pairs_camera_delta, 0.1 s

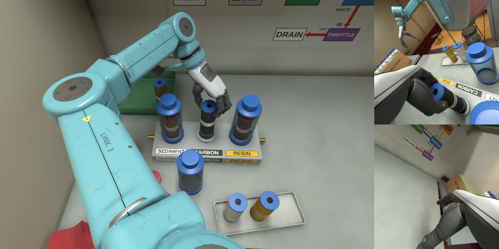R 523 119 406, 2 58 82, 53 -70 48, 96, tips 15 -12 123, 21 106 124, 4 106 125. L 61 -45 628, 3 57 82, -85 -42 32, 36, tips 15 -22 124, 22 -73 125, 4 -72 125. Base. Camera 671, -2 -58 -82

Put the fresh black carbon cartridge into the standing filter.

R: position x=+0 y=+0 z=+0 | L: position x=+1 y=+8 z=+12 grip=-15 thumb thumb_x=+4 thumb_y=-32 thumb_z=-11 index index_x=-1 index_y=+23 index_z=-6 middle middle_x=+0 middle_y=+11 middle_z=-3 | base forward=+0 left=+0 turn_left=+0.0
